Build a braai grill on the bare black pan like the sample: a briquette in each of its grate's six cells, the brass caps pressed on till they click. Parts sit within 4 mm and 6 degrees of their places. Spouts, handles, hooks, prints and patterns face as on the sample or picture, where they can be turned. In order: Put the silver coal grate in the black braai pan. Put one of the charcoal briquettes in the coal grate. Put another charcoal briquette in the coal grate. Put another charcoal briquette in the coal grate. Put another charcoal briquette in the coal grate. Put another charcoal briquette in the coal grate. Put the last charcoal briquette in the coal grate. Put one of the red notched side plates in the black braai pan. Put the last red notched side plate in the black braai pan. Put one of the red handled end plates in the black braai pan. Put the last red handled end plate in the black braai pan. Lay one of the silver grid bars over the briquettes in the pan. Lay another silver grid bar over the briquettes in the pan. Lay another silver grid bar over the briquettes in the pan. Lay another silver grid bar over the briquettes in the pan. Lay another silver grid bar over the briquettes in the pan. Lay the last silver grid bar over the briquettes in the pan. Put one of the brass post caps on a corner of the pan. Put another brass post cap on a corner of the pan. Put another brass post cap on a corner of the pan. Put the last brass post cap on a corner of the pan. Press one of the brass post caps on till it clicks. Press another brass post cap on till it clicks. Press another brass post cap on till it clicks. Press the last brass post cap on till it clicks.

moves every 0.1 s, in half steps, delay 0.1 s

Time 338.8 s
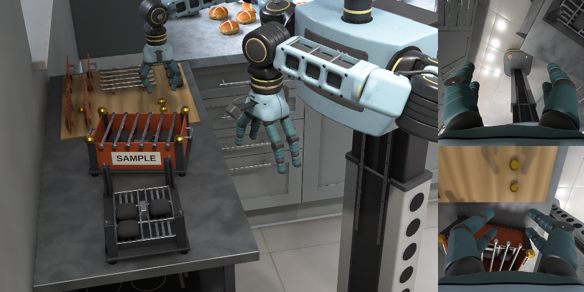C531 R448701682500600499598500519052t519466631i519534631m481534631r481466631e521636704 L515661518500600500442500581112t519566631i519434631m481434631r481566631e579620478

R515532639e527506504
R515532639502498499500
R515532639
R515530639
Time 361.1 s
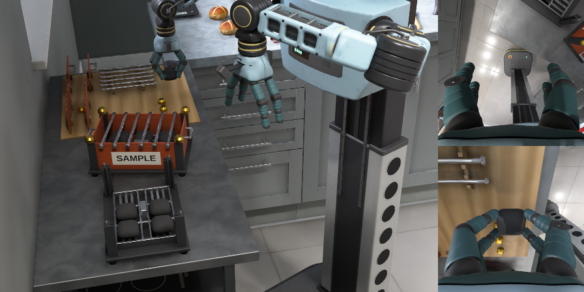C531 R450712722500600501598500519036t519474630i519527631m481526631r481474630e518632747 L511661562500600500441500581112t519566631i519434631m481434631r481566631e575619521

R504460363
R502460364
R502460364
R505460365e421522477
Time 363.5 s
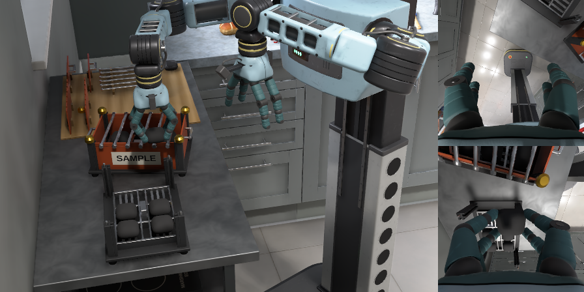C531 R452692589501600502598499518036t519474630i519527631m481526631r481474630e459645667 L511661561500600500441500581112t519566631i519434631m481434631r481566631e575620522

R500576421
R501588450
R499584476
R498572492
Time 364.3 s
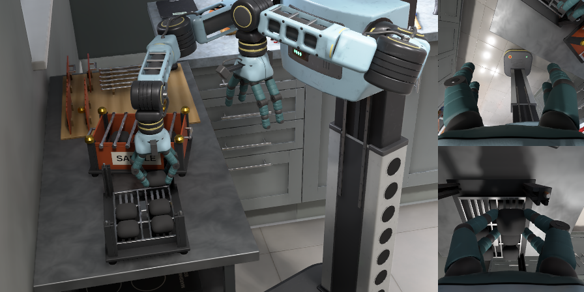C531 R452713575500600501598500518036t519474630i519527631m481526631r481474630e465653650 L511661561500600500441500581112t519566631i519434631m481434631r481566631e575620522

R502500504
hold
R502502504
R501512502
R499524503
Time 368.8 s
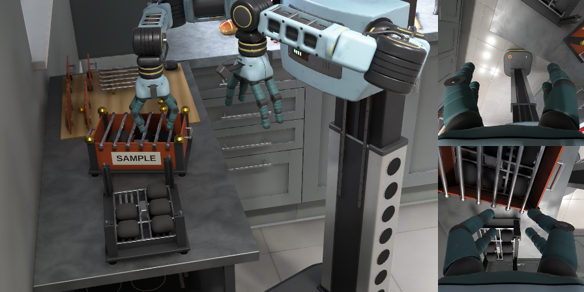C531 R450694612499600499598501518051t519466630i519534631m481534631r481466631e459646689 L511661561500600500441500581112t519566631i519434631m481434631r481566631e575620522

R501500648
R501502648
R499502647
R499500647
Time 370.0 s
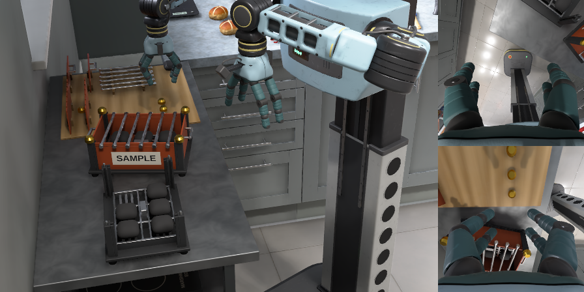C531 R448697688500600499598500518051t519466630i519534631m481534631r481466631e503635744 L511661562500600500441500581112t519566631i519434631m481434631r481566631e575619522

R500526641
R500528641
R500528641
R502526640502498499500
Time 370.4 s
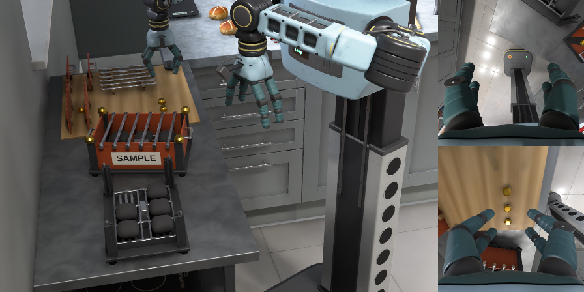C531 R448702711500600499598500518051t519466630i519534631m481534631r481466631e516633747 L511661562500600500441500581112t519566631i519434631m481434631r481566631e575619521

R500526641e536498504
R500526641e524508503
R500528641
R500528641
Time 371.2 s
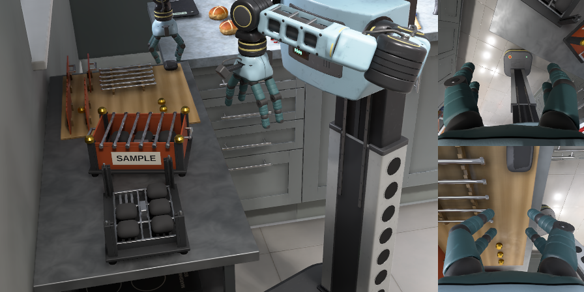C531 R447711756501600499598500519051t519466630i519534631m481534631r481466631e520634747 L511661562500600500441500581112t519566631i519434631m481434631r481566631e575619521

R499524617e461528495
R499526586
R499526555
R499518525
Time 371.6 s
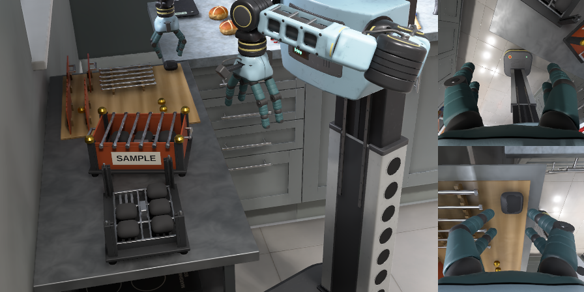C531 R446716777501600499598500519051t519466630i519534631m481534631r481466631e512640746 L511661562500600500441500581112t519566631i519434631m481434631r481566631e575619521

hold
R501502502
hold
hold
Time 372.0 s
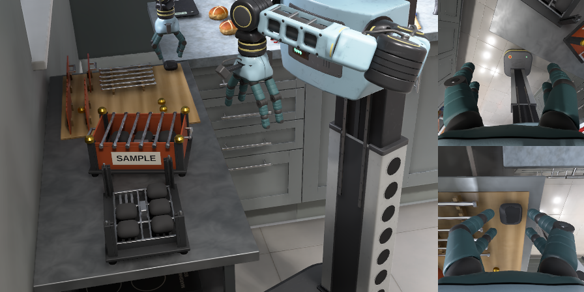C531 R446718779500600500598500519051t519466630i519534631m481534631r481466631e511640746 L511661562500600500441500581112t519566631i519434631m481434631r481566631e575619521

hold
hold
hold
R504498495
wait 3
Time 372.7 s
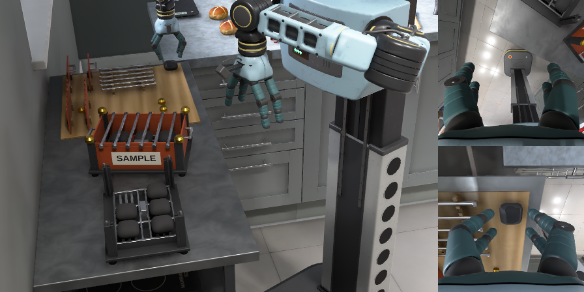C531 R446718779500600500598500519051t519466630i519534631m481534631r481466631e512640746 L511661562500600500441500581112t519566631i519434631m481434631r481566631e575619521

R502498499
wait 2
R504510498
R503522496
R503534496
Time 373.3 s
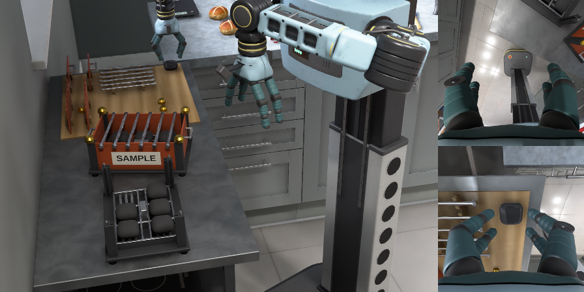C531 R446719779500600500598500519051t519466630i519534631m481534631r481466631e511640746 L511661562500600500441500581112t519566631i519434631m481434631r481566631e575619521

R502538499
R503536501
R503530501
R504520500
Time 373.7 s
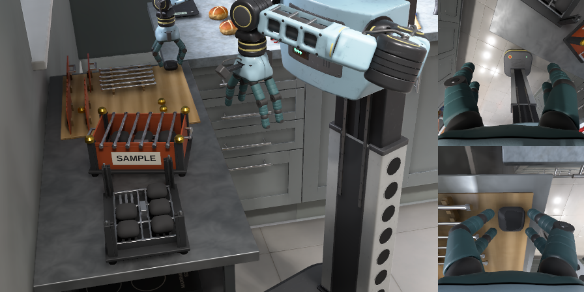C531 R446726779500600500598500519051t519466630i519534631m481534631r481466631e509642746 L511661562500600500441500581112t519566631i519434631m481434631r481566631e575619521

hold
R504502498
hold
hold
Rt500505500i500495500m500495500r500505500
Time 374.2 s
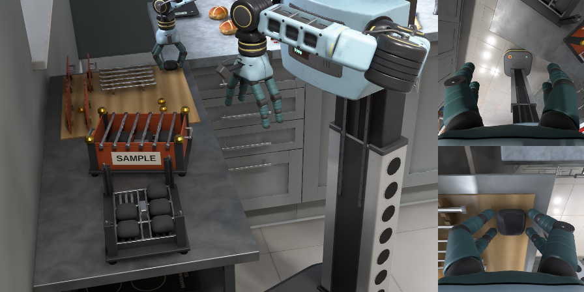C531 R446728779500600500598500519051t519466630i519534631m481534631r481466631e509643746 L511661562500600500441500581112t519566631i519434631m481434631r481566631e575619521

hold
Rm500495500
Rt500504500i500495500m500495500r500504500
Rt500504500i500495500m500495500r500505500
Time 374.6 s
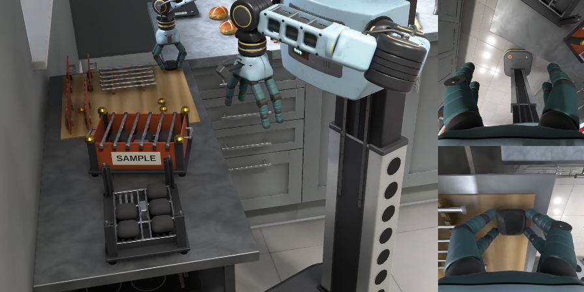C531 R446728779500600500598500519042t519471630i519529631m481529631r481471631e509643746 L511661562500600500441500581112t519566631i519434631m481434631r481566631e575619521

Rm500495500
Rt500501500
Rt500507499i500488497m500488497r500512497
Rt500513497i500479494m500479494r500520494
Rt500515496i500477492m500477492r500523492
R502488499r500522493
R502470499
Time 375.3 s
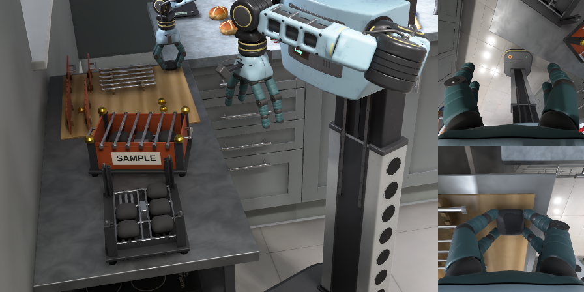C531 R446728779500600500598500519036t519474630i519526631m481526631r481474631e509643746 L511661562500600500441500581112t519566631i519434631m481434631r481566631e575619521

R502446490
R499424476
R492412450e532472506
R486412424e531472504
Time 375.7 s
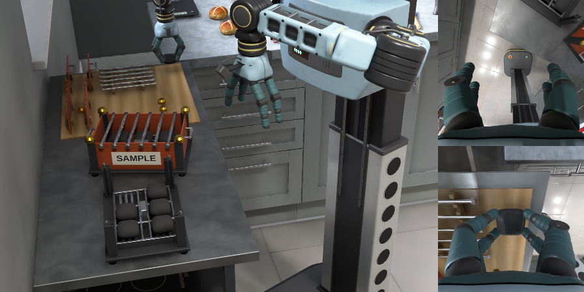C531 R445717775500600500598500519036t519474630i519526631m481526631r481474631e513638747 L511661562500600500441500581112t519566631i519434631m481434631r481566631e575619521

R480416404e526476502
R477420393
R477426393
R480432400
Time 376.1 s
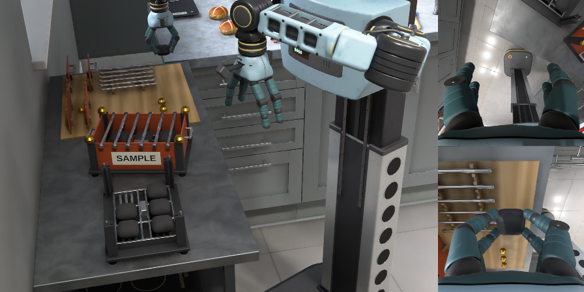C531 R442705761500600501598500519036t519474630i519526631m481526631r481474631e516635747 L511661562500600500441500581112t519566631i519434631m481434631r481566631e575619521

R487444417
R490458437
R494472458
hold
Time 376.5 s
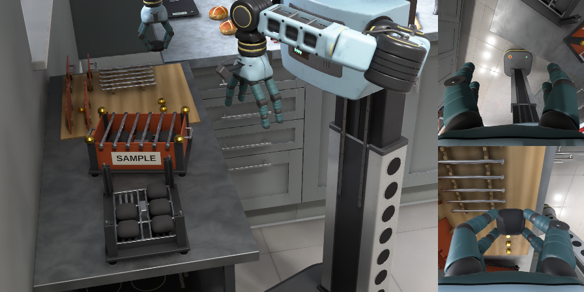C531 R439696747500600500598500519034t519475630i519525630m481525631r481474630e515632747 L511661562500600500441500581112t519566631i519434631m481434631r481566631e575619521

hold
hold
hold
B500500501
B499499507
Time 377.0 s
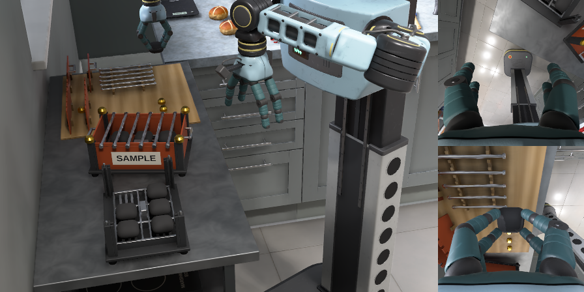C531 R439695746500600500598500519031t519476630i519523630m481523630r481476630e515632747 L511661562500600500441500581112t519566631i519434631m481434631r481566631e575619521

B499496518
B498493532
B497491545
B496490555
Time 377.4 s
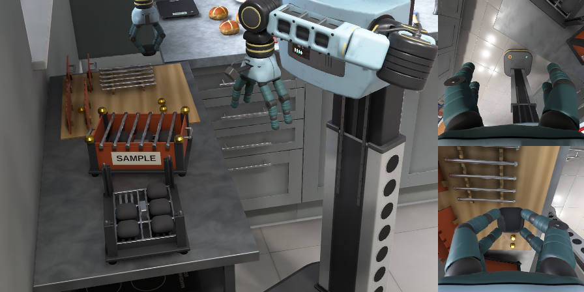C531 R429695736500600500596500528031t519476630i519523630m481523630r481476630e505632743 L517661559500600500434500575112t519566631i519434631m481434631r481566631e584619524

Ri500482494m500482494 B496488563
B496486570
B496485574
B495485575
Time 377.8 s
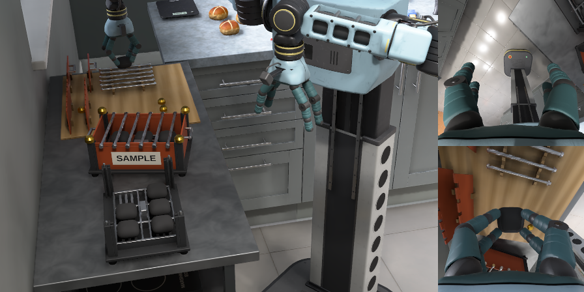C531 R411695710500600500588500547031t519476630i519523630m481523630r481476630e483632732 L533661554500600500420500560112t519566631i519434631m481434631r481566631e606619534

B495486573
B496487569
B496488563
B497489555
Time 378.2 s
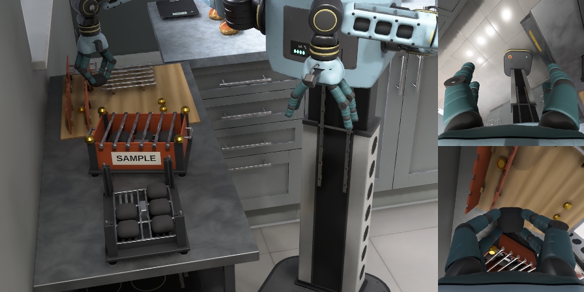C531 R399695683501600500578500562031t519476630i519523630m481523630r481476630e468632721 L549661553500600500410500544112t519566631i519434631m481434631r481566631e622619546

B497491545
B498494533
B499496519
hold
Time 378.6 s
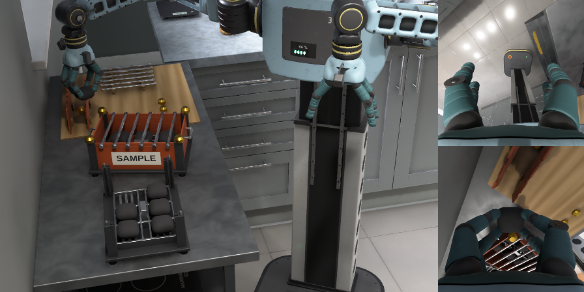C531 R394695664501600500570499572031t519476630i519523630m481523630r481476630e456632708 L559661554500600500405500533112t519566631i519434631m481434631r481566631e634619558

hold
R510496484500504500500 B500500500
R518492464500508500500
R531490433500512500500
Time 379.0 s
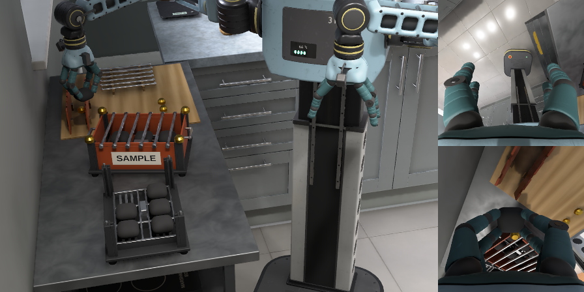C531 R395695661500600500571499571031t519476630i519523630m481523630r481476630e455632707 L559661554500600500405500532112t519566631i519434631m481434631r481566631e634619558

R541486409500516500500
R550484391500520500500
R553482383498522501500
R555482380498524501500
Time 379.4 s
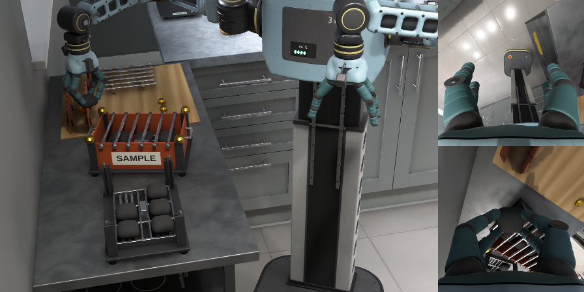C531 R402693644500600501578499563031t519476630i519523630m481523630r481476630e451632702 L559661554500600500405500532112t519566631i519434631m481434631r481566631e634619558

R555482380498524501500e458518445
R554482378500524500500
R556482377497524499500
R556484377497524499500
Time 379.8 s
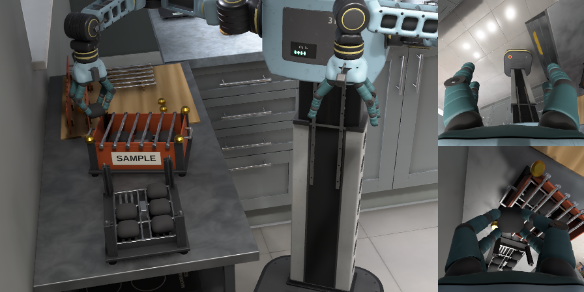C531 R410690624500600501586500552031t519476630i519523630m481523630r481476630e444635692 L559661554500600500405500533112t519566631i519434631m481434631r481566631e634619558

R556486377497524499500
R556490377500524500500
R556494377500524500500
R554504378498524501500
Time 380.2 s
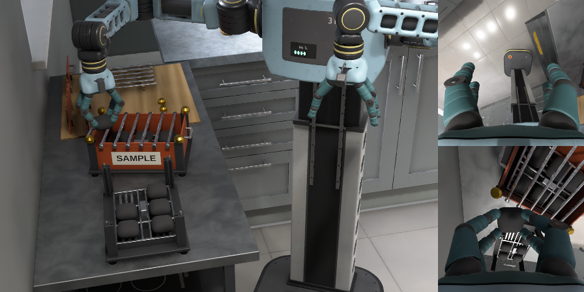C531 R419688603500600501592499539031t519476630i519523630m481523630r481476630e438639677 L559661554500600500405500533112t519566631i519434631m481434631r481566631e634619558

R555514380498524501500
R554528382498524501500e490526393
R551542389498524501500e498526395
R545558403498520501500e504522406
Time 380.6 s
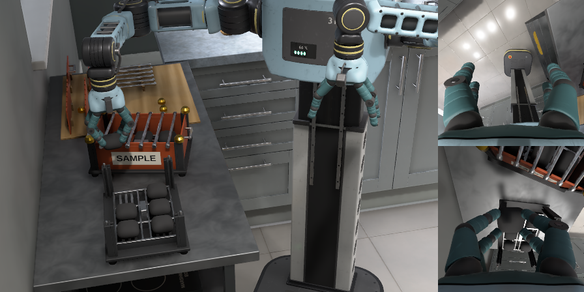C531 R428692583500600501597499526031t519476630i519523630m481523630r481476630e435644659 L559661554500600500405500533112t519566631i519434631m481434631r481566631e634619558

R537572423498516501500
R527580448498510501500
R518582469498508501500i501482495m501482494r501520493
R511572486
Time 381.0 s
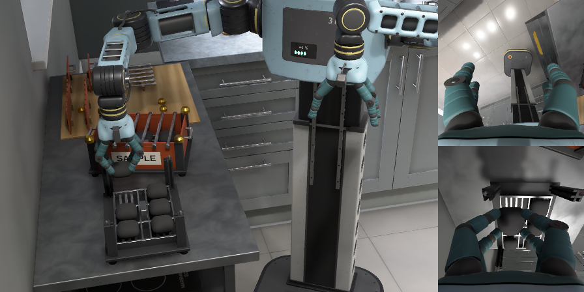C531 R433705572500600501598499518031t519476630i519523630m481523630r481476630e437648648 L559661554500600500405500533112t519566631i519434631m481434631r481566631e634619558

R504556495
R503532501
R501514502
hold
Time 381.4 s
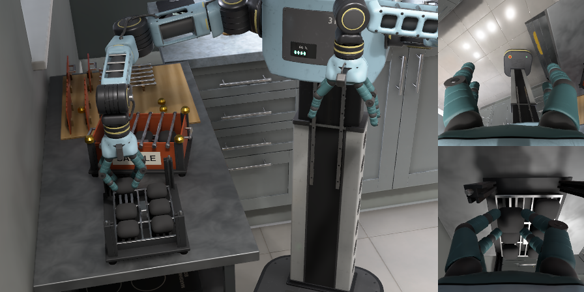C531 R433712571500600500599500517031t519476630i519523630m481523630r481476630e437650647 L559661554500600500405500532112t519566631i519434631m481434631r481566631e634619558

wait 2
Rt499511496i501482494m501482494r501520493
hold
R501504502500498500500
R499516503500496500500
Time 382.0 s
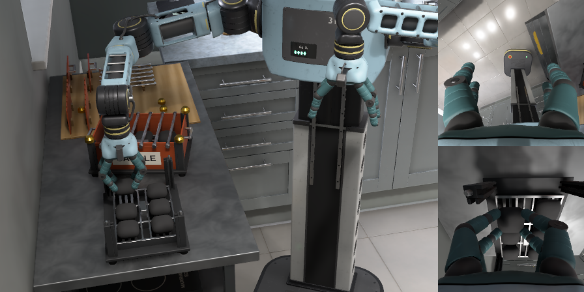C531 R433713571500600500598500517031t519476630i519523630m481523630r481476630e437650647 L559661554500600500405500532112t519566631i519434631m481434631r481566631e634619558

R497526504
R499532503
R501532502498498501500
R503530501
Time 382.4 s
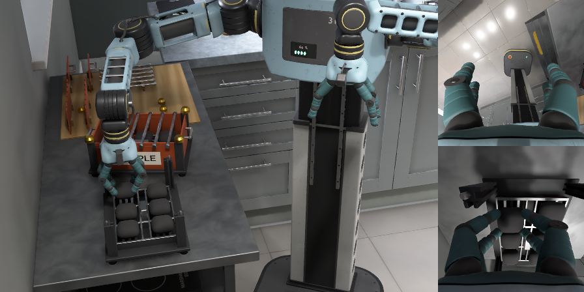C531 R432717571500600501598500519031t519476629i519523630m481523630r481476630e437652647 L559661554500600500405500533112t519566631i519434631m481434631r481566631e634619558

R503522501
hold
hold
Ri501482494m501482494r501520493
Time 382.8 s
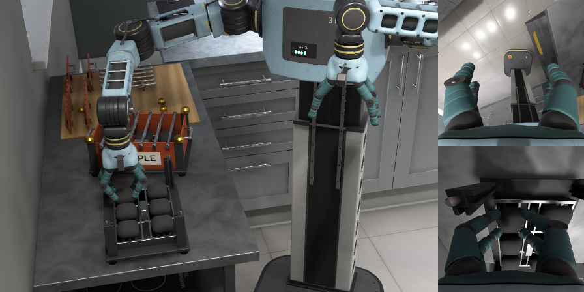C531 R432720571500600499598500519031t519476629i519523630m481523630r481476630e438653647 L559661554500600500405500533112t519566631i519434631m481434631r481566631e634619558

Ri501482494m501482494r501520493
Ri501482494m501482494r501520493
Rt500509498i501486496m501486496r501515495
Rt500503500i500495499m500495499r500505499
Rt500499500i500501500m500501500r500499500
Rt500497500i500503500m500503500r500497500
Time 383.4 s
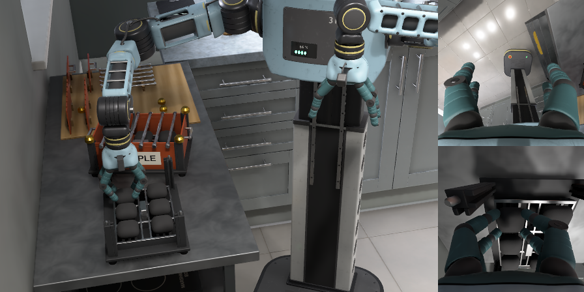C531 R432720571500600500598500519032t519475630i519524630m481523630r481475630e438653647 L559661554500600500405500533112t519566631i519434631m481434631r481566631e634619558

Rt500495500i500505500m500505500r500496500
Rt500492500i500510500m500510500r500492500
Rt499491501i500510501m500510501r500491501
Rt499495501i500507501m500506501r500494501
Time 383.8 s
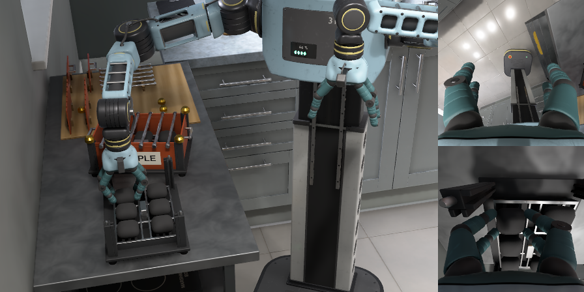C531 R432721571500600500598500520049t519467630i519532631m481532630r481468630e438653647 L559661554500600500405500532112t519566631i519434631m481434631r481566631e634619558

R502494504t500499501i500502501r500498501
R502480504
R503464501i500499500
R503454501
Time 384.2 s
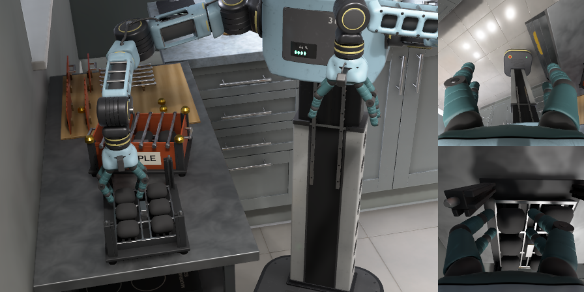C531 R432719571500600500598500519052t519466631i519534631m481534631r481466631e437652647 L559661554500600500405500532112t519566631i519434631m481434631r481566631e634619558

R503456501
R503468501
hold
hold
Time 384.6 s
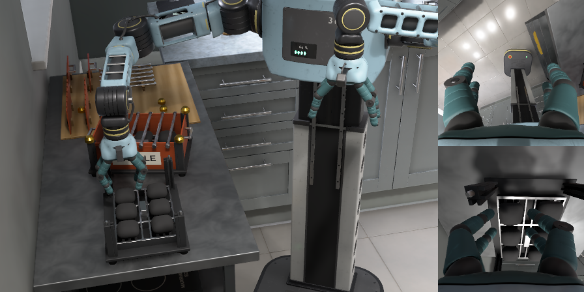C531 R432713571500600500598500519052t519466631i519534631m481534631r481466631e437651648 L559661554500600500405500533112t519566631i519434631m481434631r481566631e634619558

hold
hold
R501478502t500512500i500488500m500488500r500512500
R501456506
R496426518t500512500i500488500m500488500r500513500
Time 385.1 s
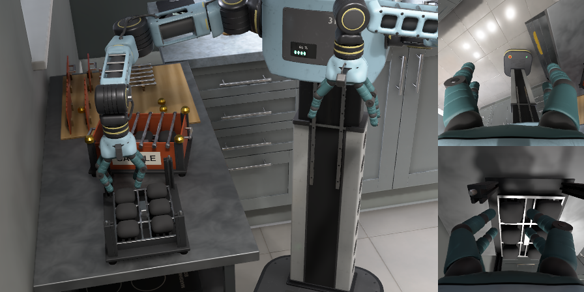C531 R432711571500600500598500520042t519471631i519530632m481530631r481470632e437650648 L559661554500600500405500533112t519566631i519434631m481434631r481566631e634619558

R490410537t500510500i500488500m500488500r500512500
R478412567t500504499i500493498m500493498r500507498
R470426594502500499500t500504500i500495500m500496500r500505500
R464446618t500504499i500494498m500494498r500507498
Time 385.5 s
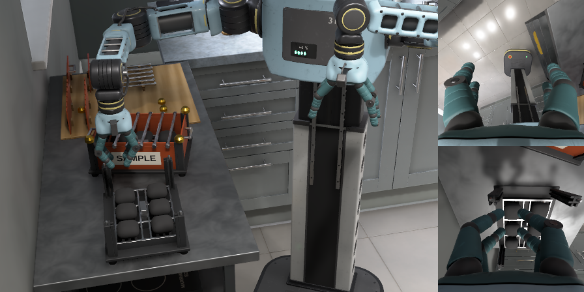C531 R430698578500600499598500520019t519482631i519518631m481518631r481483631e436646653 L559661554500600500405500533112t519566631i519434631m481434631r481566631e634619558

R458460629t500509497i500486495m500487495r500514495
R457474635t500502499i500496499m500497499r500504499
R455484635t500506498i500491497m500491497r500509497
R456492637t500496502i500506503m500505503r500493503
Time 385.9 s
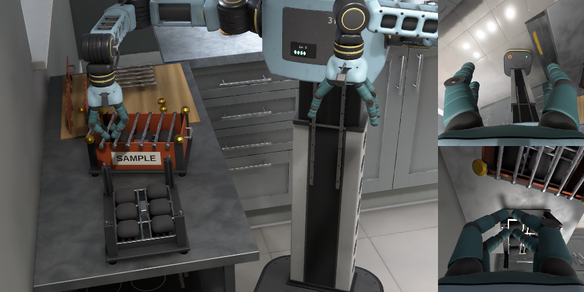C531 R421691601500600499598500519005t519488629i519509628m481510628r481492628e438639677 L559661554500600500405500532112t519566631i519434631m481434631r481566631e634619558

R454500638m500505503
R456508637i500507503e546476598
R456514637e549478587
R457516635e552480579
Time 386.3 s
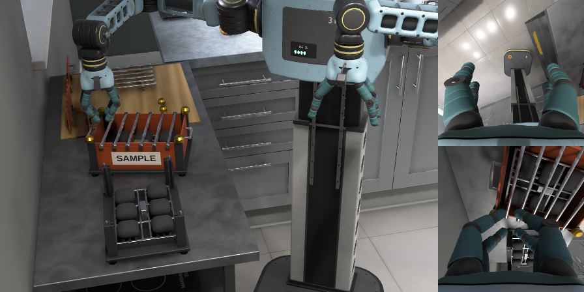C531 R414692621500600499598500520013t519485631i519514631m481514631r481486631e443635690 L559661554500600500405500532112t519566631i519434631m481434631r481566631e634619558

R455518635e551480568
R457518635e548484559
R457520635e547488552
R457520635e543492545
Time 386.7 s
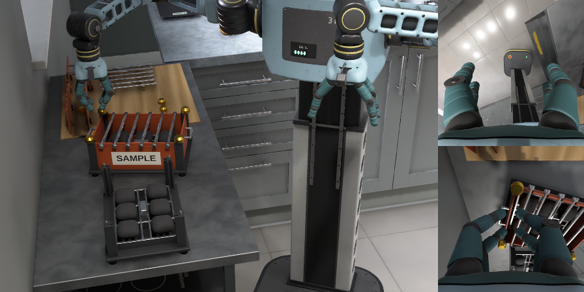C531 R406695643501600499598500519014t519485631i519515631m481515631r481485631e452632703 L559661554500600500405500532112t519566631i519434631m481434631r481566631e634619558

R455520635
R455518635
R457518635503502501500
R457518635
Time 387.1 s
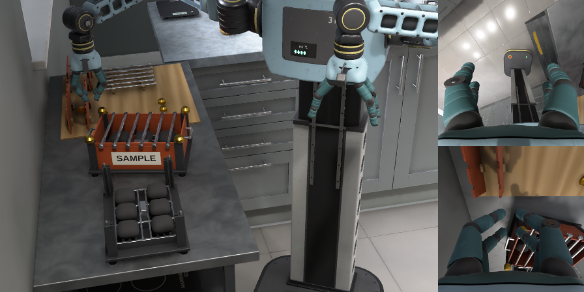C531 R398699666501600499598500519014t519485631i519515631m481515631r481485631e458631710 L559661554500600500405500532112t519566631i519434631m481434631r481566631e634619558

R457518635e516510514
R459518626e506516508
R463518613
R475522583
